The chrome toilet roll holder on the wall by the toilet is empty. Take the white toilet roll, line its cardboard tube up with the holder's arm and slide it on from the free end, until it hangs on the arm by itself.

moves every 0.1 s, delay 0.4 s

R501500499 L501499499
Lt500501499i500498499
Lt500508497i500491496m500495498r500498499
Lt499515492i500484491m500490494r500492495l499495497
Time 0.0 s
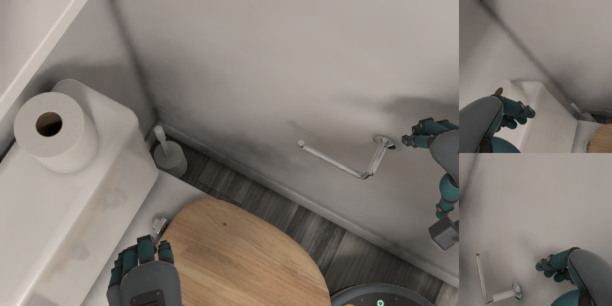C574 R573676294501600500472500596096t515488623i521606624m504606625r487607622l472604602e628672259 L483658253500600500528500404096t515512623i521394624m504394625r487393622l472396602e509652183

Lt501520487i500479485m500482487r500485490l499489492
Lt501516487i500484488m500482486r500483488l498483485
Lt500510491i500490490l499487488
Lm500493495r500492494
Lt499501498i500498497r500494495l499496495
Lt500500499m500499499l499497496
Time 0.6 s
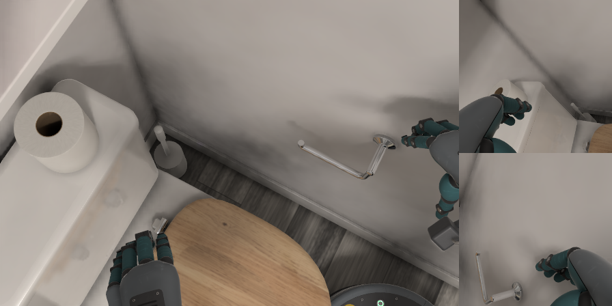C574 R573676294501600500472500596096t515488623i521606624m504606625r487607622l472604602e628672259 L483658253500600500528500404096t516529614i521377615m504379616r487382614l471388597e509652183

R502501500 L502502499r500498498
R502507500e499507500 L502507499e500508500
R501515499e498515501 L502514499e499515501
R501520499e499520500 L501520500e499520500
R501524499e502522498 L501524500e502522499
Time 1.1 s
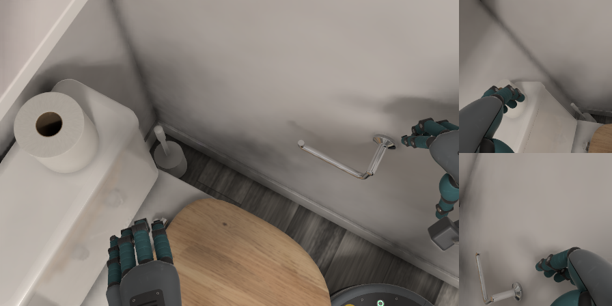C574 R573676294500600500472500596096t515488623i521606624m504606625r487607622l472604602e628672259 L483658253500600500528500404096t515536606i521371607m504370608r487369604l470377586e509652183

R501524499e502521498 L501524499e502522499
R502521499e500520500 L501520499e501520500
R502519500e499519501 L501518499e499519500
R501519500e498519501 L501518499e499519500
R501519499e499519500 L501519499e500520500
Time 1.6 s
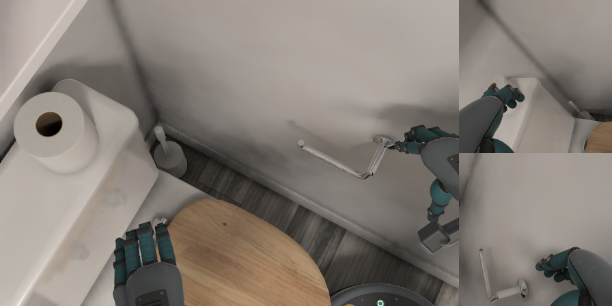C574 R573686294501600500472500596096t515488623i521606624m504606625r487607622l472604602e629683258 L483669253501600500528500404096t515536606i521370607m504370608r487369604l470377586e510663183

R501518499e499519500 L502518499e499519501
R501518499e499519501 L502518500e499519501
R501519500e499519501 L501518500e499519500
R501517500e498518501 L501516499e498518501
R501510499e495515503 L501510499e496514501
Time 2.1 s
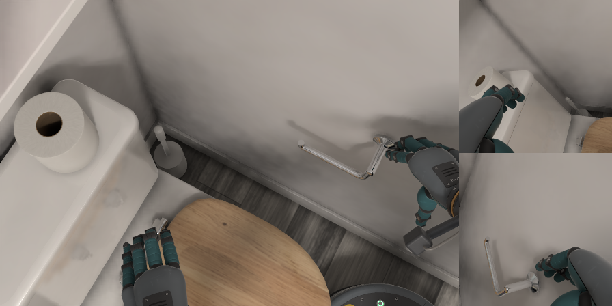C574 R573697294501600500472500596096t515488623i521606624m504606625r487607622l472604602e629694258 L483680252500600500528500404096t515536606i521370607m504370608r487369604l470377586e510674183

hold
hold
hold
R502501500
hold
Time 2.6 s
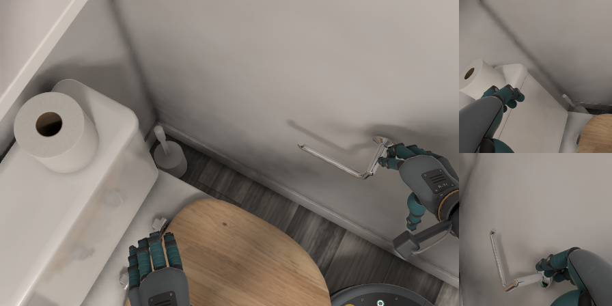C574 R573706294501600500472500596096t515488623i521606624m504606625r487607622l472604602e627702259 L483689253500600500528500404096t515536606i521370607m504370608r487369604l470377586e509682183

L500500500t500496504i500504504m500504504r500504504l501503503
R501500499 L498500501502498499500t500495505i500505504m500505504r500505505
L494499503505495497500t500496504i500505504m500505504r500505505
L488499506508492495500t500498502i500501500m501500500r500503502
L483500509510490493500t500493504i500504503m500502501
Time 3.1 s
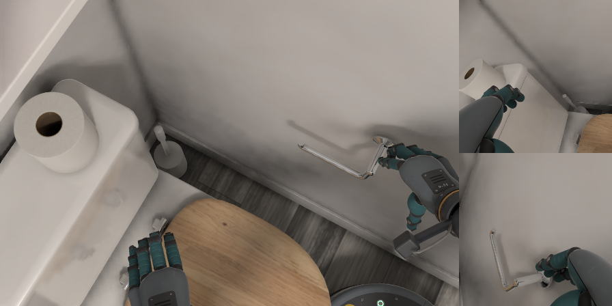C574 R573705294501600500472500596096t515488623i521606624m504606625r487607622l472604602e628702259 L483688253500600500528500404096t515536606i521371607m504370608r487369604l470377586e509682183

L481501510511489492500t500499501i500501501m500501501
L481500511511489492500t500495503i500502501m500502501
L481500511511489492500t500504498i500499499m500499500
L481500510511488492500t500498501i500501501m500501500
L482500510511488492500t500491505i500505503m500503501
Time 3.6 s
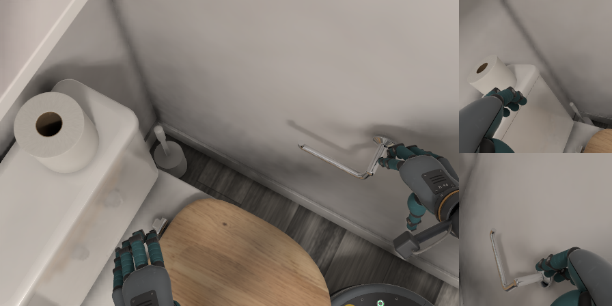C574 R573705294501600500472500596096t515488623i521606624m504606625r487607622l472604602e628702259 L477688257509599513541509409096t515528613i521377612m504375612r487375610l471382592e510684186

L482500510512489492500t500485508i500508505m500505502
L482500510512488492500t500505497i500497499m500499500
L482500510511488492500
L482501510511488492500
L482501511511488493500
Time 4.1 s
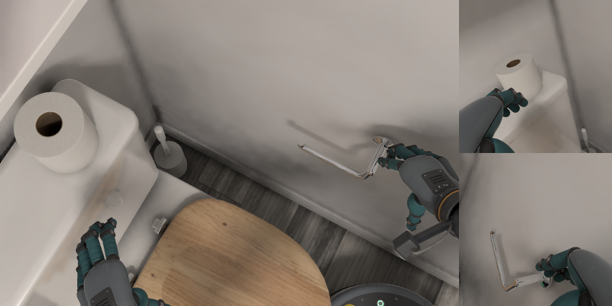C574 R573705294500600500472500596096t515488623i521606624m504606625r487607622l472604602e628702259 L466689264520591537561518423096t515523616i521380614m504378614r487375610l471382592e511688191

L482501511511489493500
L482500511512489492500
L482500510512488492500
L483501510511488492500
L483501511511488492500
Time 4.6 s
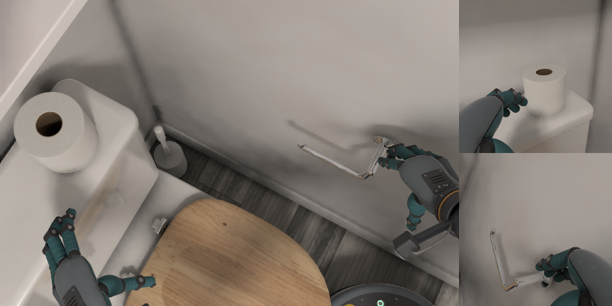C574 R573705294500600500472500596096t515488623i521606624m504606625r487607622l472604602e628702259 L455689271522577560580521444096t515530612i521376613m504376613r487375610l471382592e512691198

L483501511511488492500
L483500511511488492500
L483501511511488492500
L483501511511488492500
L484501512511489492500
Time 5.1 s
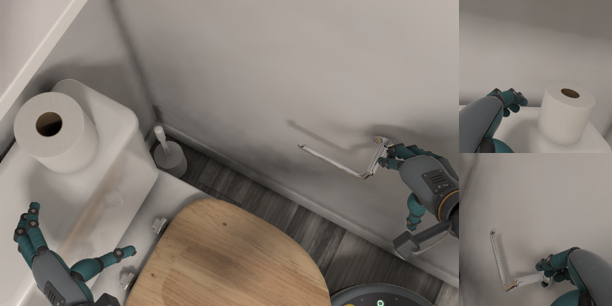C574 R573705294501600500472500596096t515488623i521606624m504606625r487607622l472604602e628702259 L444689279518558579593516467096t515530612i521376612m504376613r487375610l471382592e513693207

L485500515510490493500
L488501521508491494500
L494501528505494497500
L498501531503497499500
L500500525
